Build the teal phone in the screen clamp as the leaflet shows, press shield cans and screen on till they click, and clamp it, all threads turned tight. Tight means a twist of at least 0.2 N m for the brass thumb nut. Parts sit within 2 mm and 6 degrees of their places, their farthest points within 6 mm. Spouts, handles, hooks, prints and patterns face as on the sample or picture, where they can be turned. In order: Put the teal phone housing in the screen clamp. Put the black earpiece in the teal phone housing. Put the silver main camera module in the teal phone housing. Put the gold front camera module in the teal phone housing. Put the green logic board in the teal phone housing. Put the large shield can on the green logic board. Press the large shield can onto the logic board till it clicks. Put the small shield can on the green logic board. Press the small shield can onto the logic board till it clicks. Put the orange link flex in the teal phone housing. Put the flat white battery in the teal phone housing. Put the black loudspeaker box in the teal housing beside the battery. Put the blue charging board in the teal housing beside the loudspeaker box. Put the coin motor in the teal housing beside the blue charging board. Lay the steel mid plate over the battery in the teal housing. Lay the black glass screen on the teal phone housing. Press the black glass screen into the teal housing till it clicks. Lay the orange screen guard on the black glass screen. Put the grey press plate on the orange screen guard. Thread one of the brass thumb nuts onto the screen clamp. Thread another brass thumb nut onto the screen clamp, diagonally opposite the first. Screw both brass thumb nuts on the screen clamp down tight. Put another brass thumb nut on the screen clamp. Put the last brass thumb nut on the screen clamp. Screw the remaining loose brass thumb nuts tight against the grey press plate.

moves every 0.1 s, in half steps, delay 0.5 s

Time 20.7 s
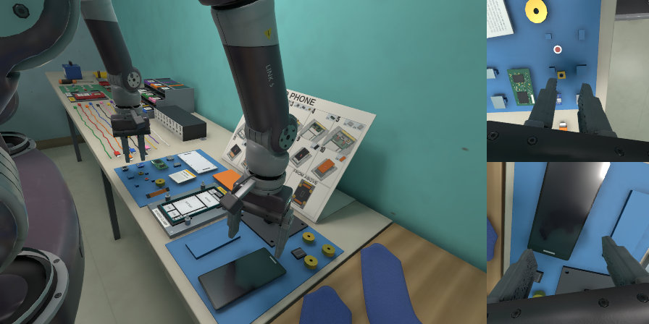C527 R516593344500600500411500545086e487477320 L425594425501600500414501449030e410473399

L497504498
hold
hold
hold
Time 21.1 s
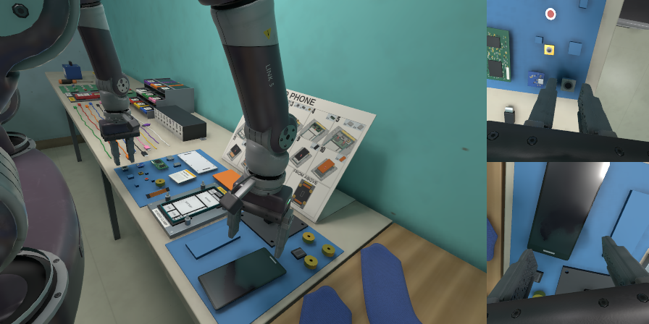C527 R516593344500600500411500545086e487477320 L418600428500600500422500438030e408477405

L500504500
L500510500500498500500
L500514500
L500512500
L501506498
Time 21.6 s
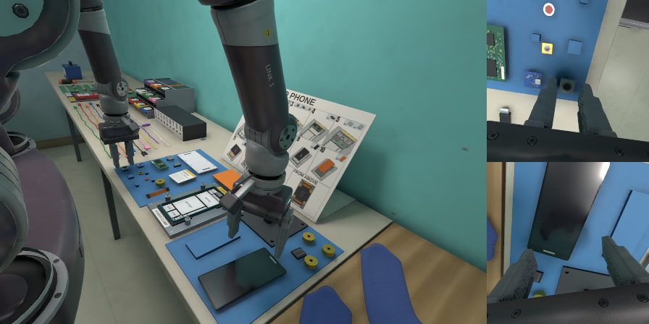C527 R516593344500600500411500545086e487477320 L417601428500600500422500437030e408478405

L499500497
hold
L498498499500500500485
hold
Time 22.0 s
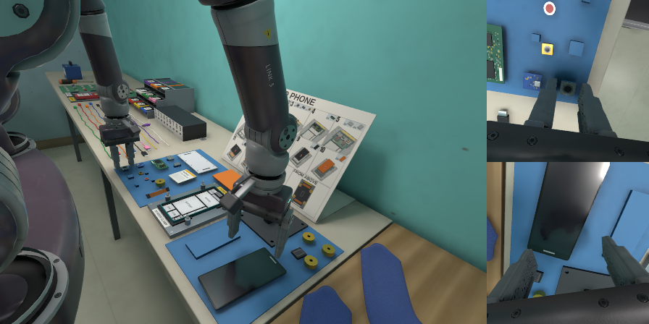C527 R516593344500600500411500545086e487477320 L418603428500600500423500437030e409480407

hold
hold
L499496497
L502482497
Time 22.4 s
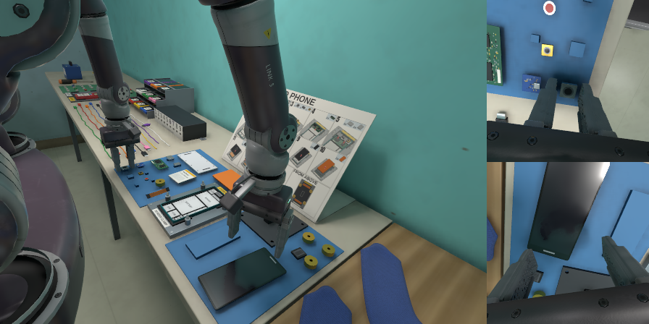C527 R516593344500600500411500545086e487477320 L418604428500600500423500437030e409480408

L510466495
L537450486
L564446474
L585460466
L599478463
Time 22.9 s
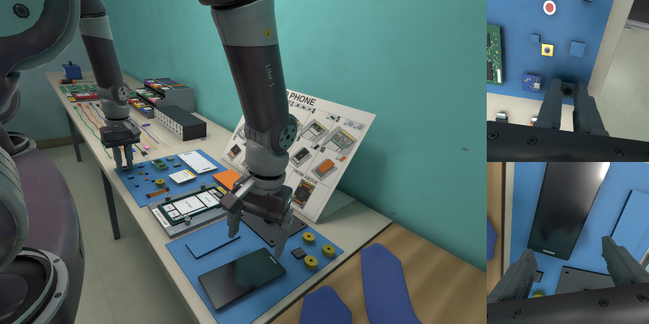C527 R516593344500600500411500545086e487477320 L418603428500600500423500437019e409479407

L605490462
L604496459
L604498459
L603500461
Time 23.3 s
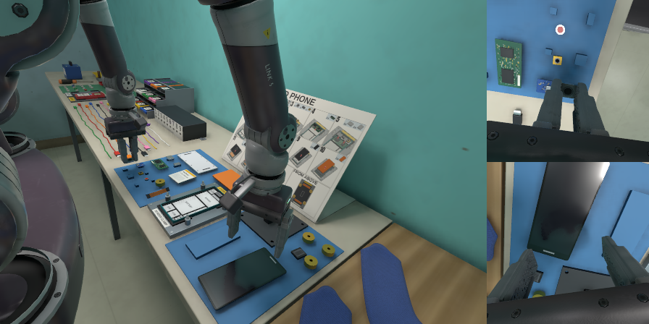C527 R516593344500600500411500545086e487477320 L428593425499600501423500437019e414473397

L605500462
L605500462
L600506462
L593514465
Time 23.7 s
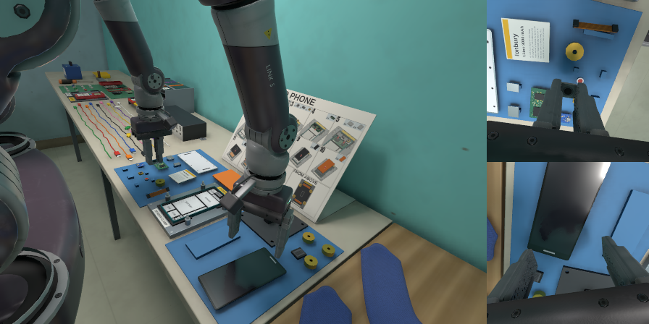C527 R516593344500600500411500545086e487477320 L447591418499600501423499437019e422474392

L575522472
L556528479
L535532486
L516532494
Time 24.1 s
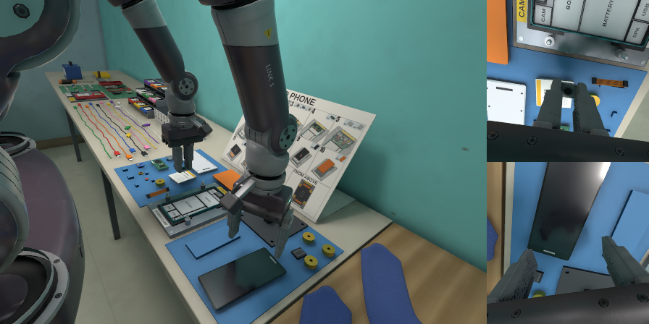C527 R516593344500600500411500545086e487477320 L472592408499600500423499437019e437480386

L505520496
hold
hold
hold
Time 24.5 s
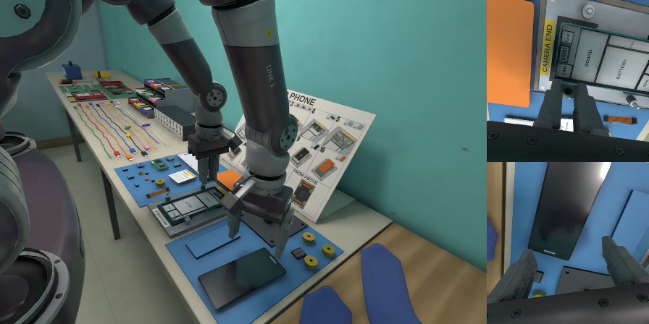C527 R516593344500600500411500545086e487477320 L487597403499600500423499437019e446488384

L497502501
L497504501500498500500
hold
hold
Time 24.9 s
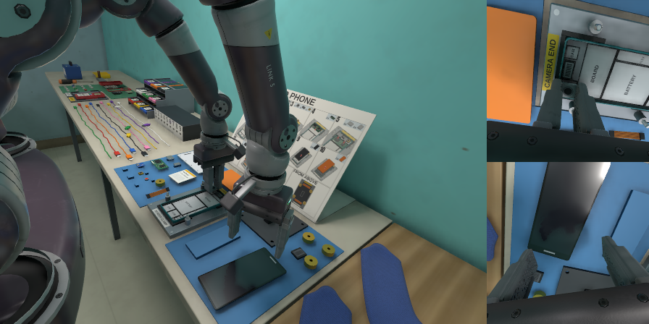C527 R516593344500600500411500545086e487477320 L489600402500600500423500437019e447489384

hold
L498498499501500498513
hold
hold
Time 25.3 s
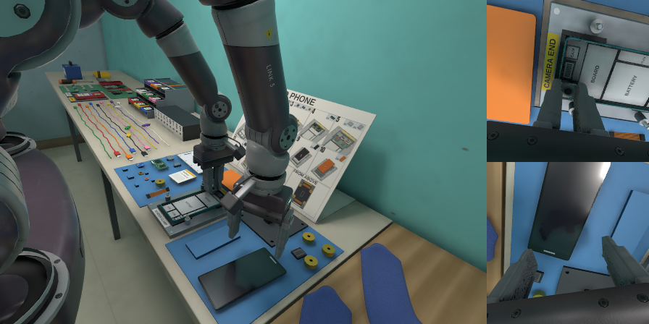C527 R516593344500600500411500545086e487477320 L489601402500600500423500436019e447490384

hold
hold
hold
hold
hold
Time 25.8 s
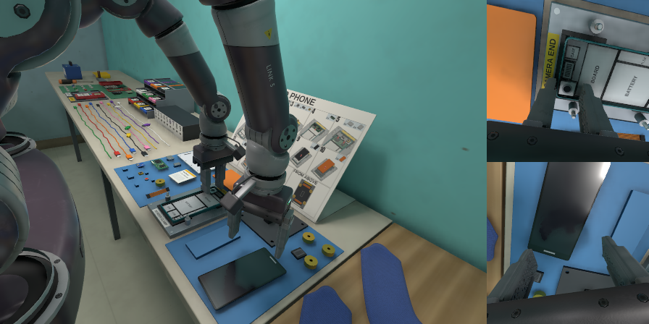C527 R516593344500600500411500545086e487477320 L489601402500600500423501436032e447490384

L492486502
L481472507
L453468518
L425472528499498502489
L407480535
L400490538500498500500
L400496538
L400498538501498503500
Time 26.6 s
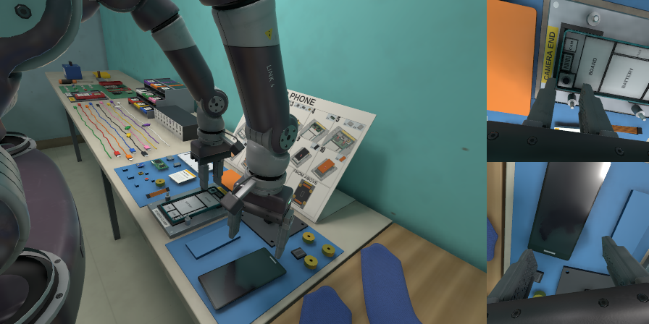C527 R516593344500600500411500545086e487477320 L486597404501600500423501436032e445487384

L400500538501498503500
L400500538
Re498500499 L402506535501498503500e457490534
L408512534
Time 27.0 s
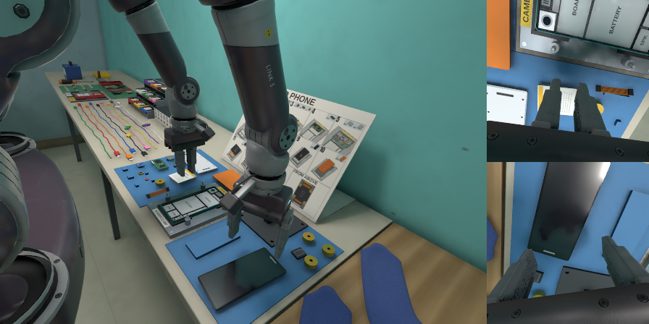C527 R516593344500600500411500545086e487477320 L464594413501600500424501435021e432478390

L425520528502498501500
L444524521
L465528511
L482528505
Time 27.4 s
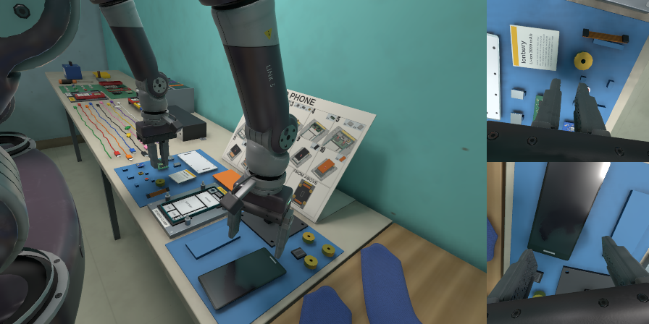C527 R516593344500600500411500545086e487477320 L443595421501600500425500434021e421475396

L492518502
hold
hold
hold
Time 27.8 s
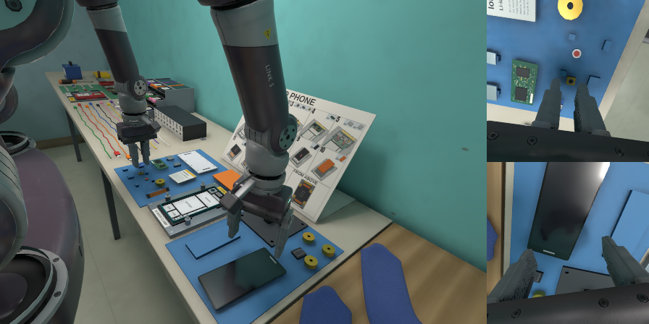C527 R516593344500600500411500545086e487477320 L430600426501600500426501433021e416478403

L498504499
L500510500500498500500
L501514498
L499512497
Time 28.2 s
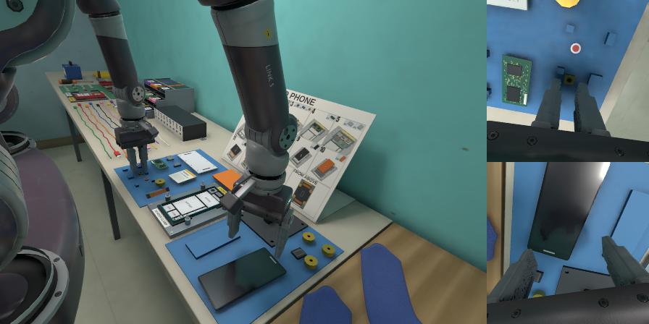C527 R516593344500600500411500545086e487477320 L429602426500600500426500433021e416480405

L499506497
hold
hold
L498498499500500500488
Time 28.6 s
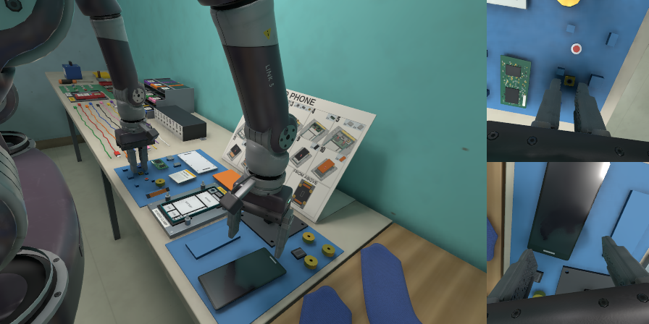C527 R516593344500600500411500545086e487477320 L429605426500600500426500433021e417481406

hold
hold
hold
L499496497
L502484497
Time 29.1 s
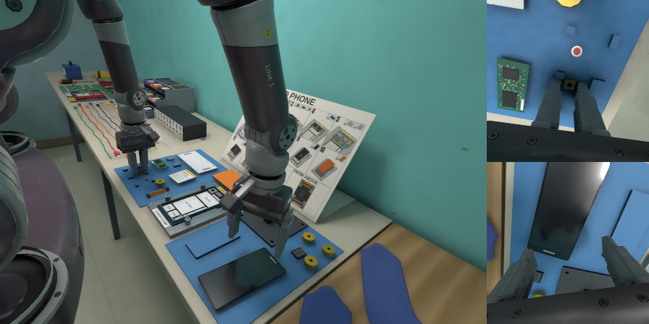C527 R516593344500600500411500545086e487477320 L430606426500600500426500433021e418482406

L509470494
L531458484
L558452473500502500500
L578462462
L589478457498502499500
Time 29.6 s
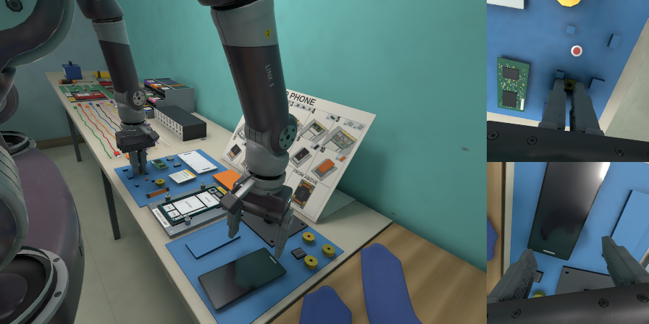C527 R516593344500600500411500545086e487477320 L430604426500600500426500433012e417481406

L593492455498504499500
L594498456
L594498456
L593498455499502497500
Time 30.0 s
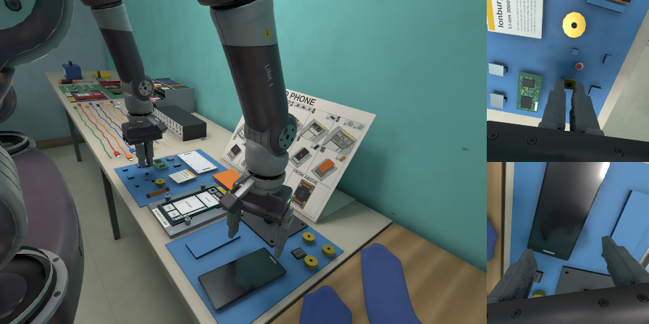C527 R516593344500600500411500545086e487477320 L441596421500600501426501433012e421475397

L593500455
L592500456498502499500
L592502456498504499500
L588506459
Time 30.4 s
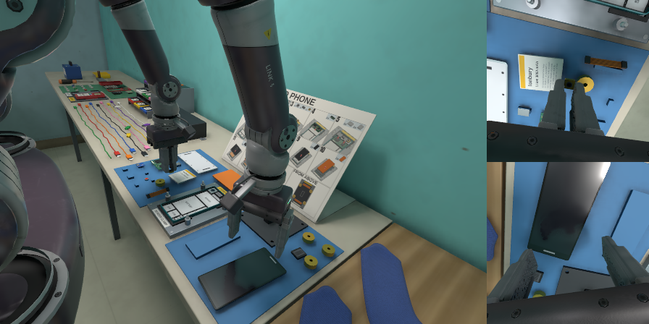C527 R516593344500600500411500545086e487477320 L459595413499600501425500434012e429477391

L575512464
L556518472
L537522483499502497500
L521522490
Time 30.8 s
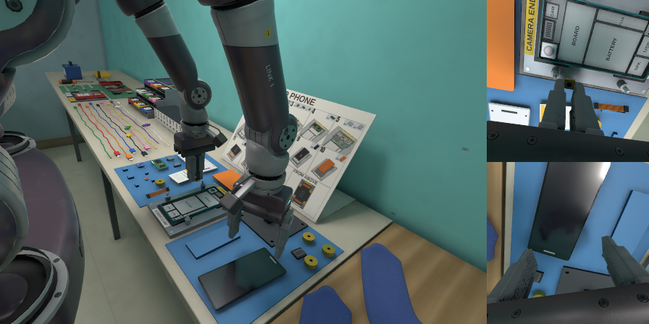C527 R516593344500600500411500545086e487477320 L481595402499600500423500436012e442483384

L508514495
L501504498
L498500499
hold
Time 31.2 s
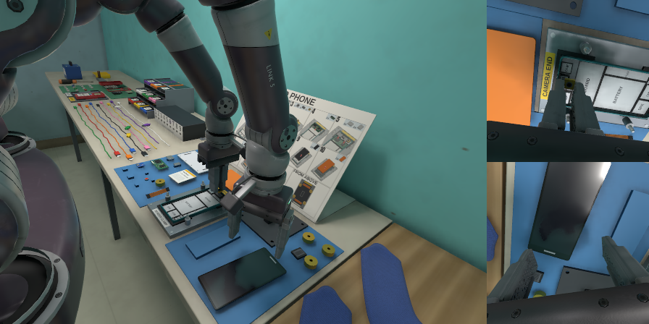C527 R516593344500600500411500545086e487477320 L494598396500600500423500437012e449489380

hold
L498502499
hold
L498502499
hold
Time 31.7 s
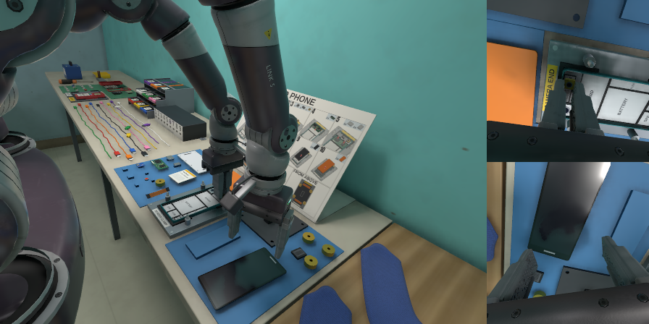C527 R516593344500600500411500545086e487477320 L495600396500600500422500437012e451491380

hold
L497498501
L497496501
L497498501
hold
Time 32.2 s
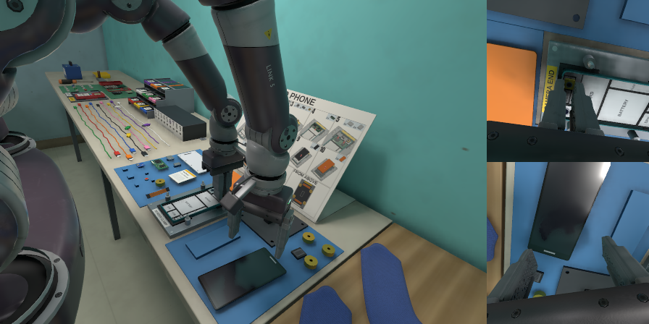C527 R516593344500600500411500545086e487477320 L495601396500600500422500437012e451492380

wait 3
L498498499500498500513
hold
L498498499500500500500
hold
hold
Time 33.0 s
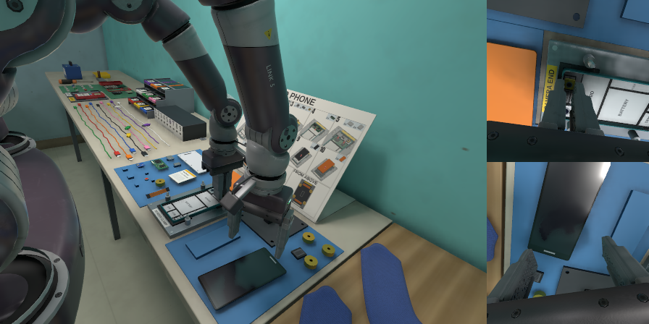C527 R516593344500600500411500545086e487477320 L495601396500600500422500437012e451492380

hold
hold
hold
L492486505
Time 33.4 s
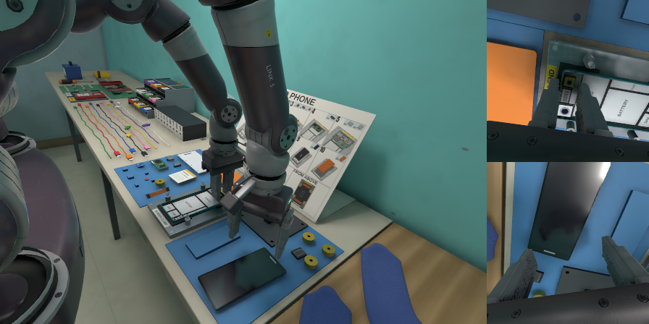C527 R516593344500600500411500545086e487477320 L495601396500600500423500436025e451492380

L481472514
L457466534
L432470552500500500520
L418480562
L413490566
L411496566
L412498568
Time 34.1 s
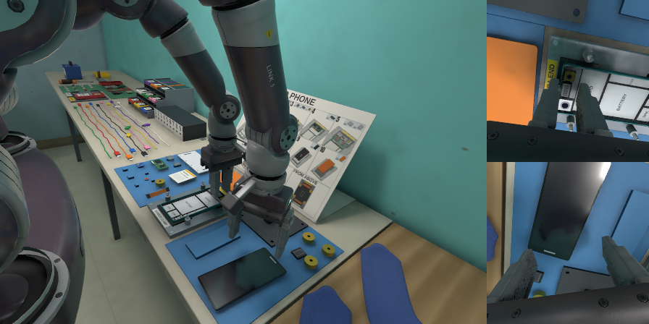C527 R516593344500600500411500545086e487477320 L494598397500600500423500436025e449489381

L409498568
L409500568
L412504568
L417508564
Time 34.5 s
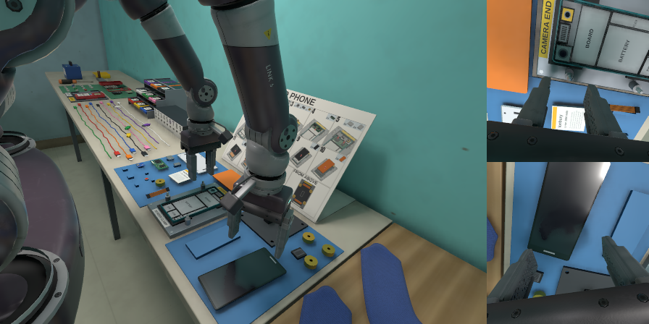C527 R516593344500600500411500545086e487477320 L475594412501600500423500436045e437481390

L431514553
L447520540
L465526525
L480528513
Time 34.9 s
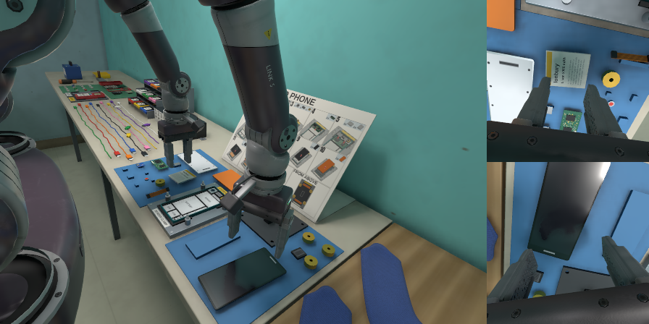C527 R516593344500600500411500545086e487477320 L459594425501600500423500436045e429479397

L490518505502502501500
hold
hold
hold
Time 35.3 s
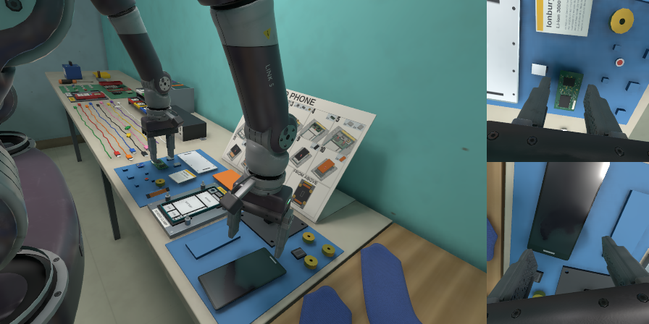C527 R516593344500600500411500545086e487477320 L443598437501600499423500436045e421482406

L501504498
L501510498
L501512498
L498512499
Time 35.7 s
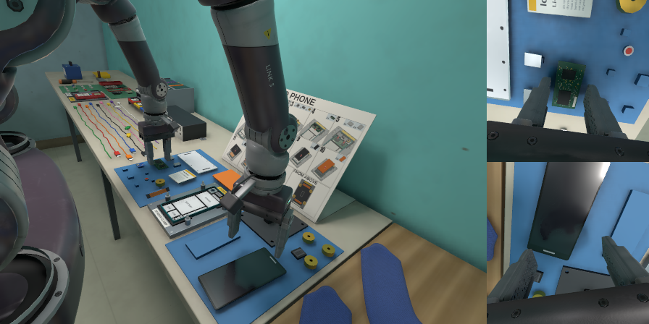C527 R516593344500600500411500545086e487477320 L441601438500600500422500437045e421484408

L498506499
hold
hold
L499498497500500500485
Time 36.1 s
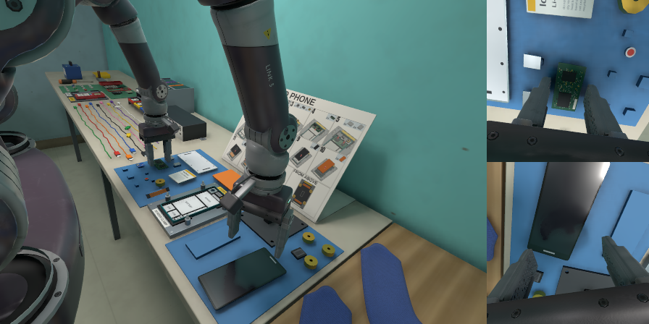C527 R516593344500600500411500545086e487477320 L441603438500600500422500437045e422485409

hold
hold
hold
L501490498
L503474495
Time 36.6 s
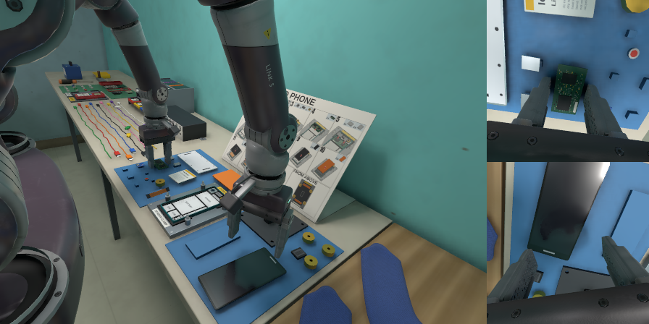C527 R516593344500600500411500545086e487477320 L441604438500600500422500437045e422486409

L516458482
L537446460
L557450439
L569468425
L574486421
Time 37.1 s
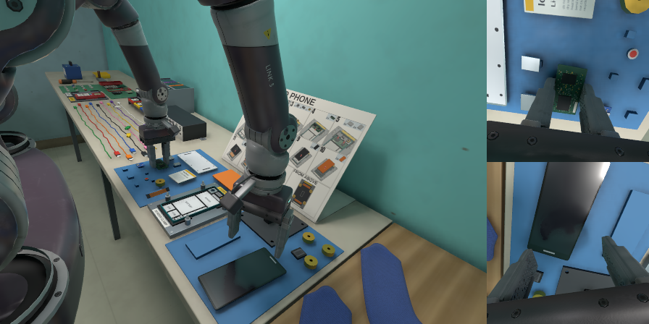C527 R516593344500600500411500545086e487477320 L442603438500600500422500437034e422484408

L576494421
L578498422
L579500420
L576504421
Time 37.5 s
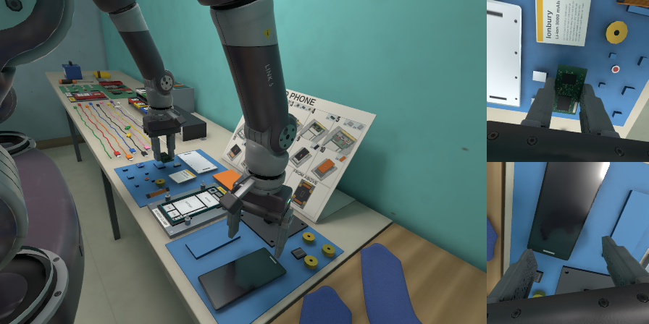C527 R516593344500600500411500545086e487477320 L451593429500600501422500437034e426478397

L574508421
L564516432
L550524447
L534530465
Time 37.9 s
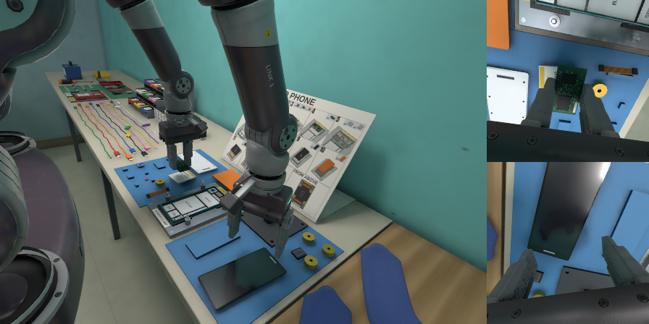C527 R516593344500600500411500545086e487477320 L468592412499600501422500437034e435479387

L520532480
L506526490
L500512496
L498502499
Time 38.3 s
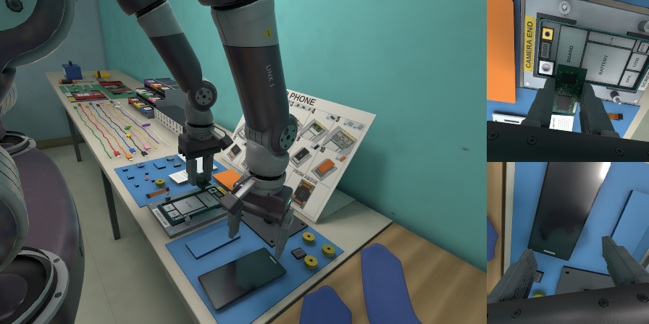C527 R516593344500600500411500545086e487477320 L483595396499600501422500437034e444483380

hold
hold
hold
L498502499
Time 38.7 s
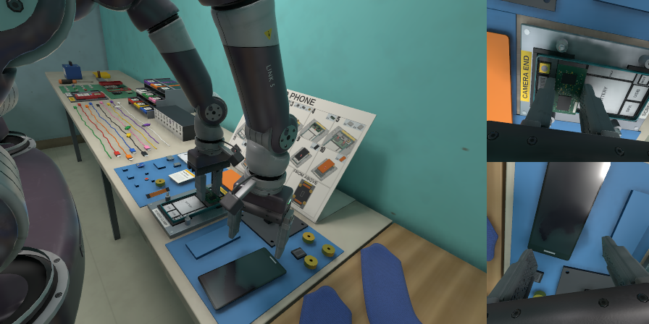C527 R516593344500600500411500545086e487477320 L487601392500600500422500437034e447487379

L498504499
L498506499500498500500
L498506499
hold
L497500501500500500510
L497498501500500500503
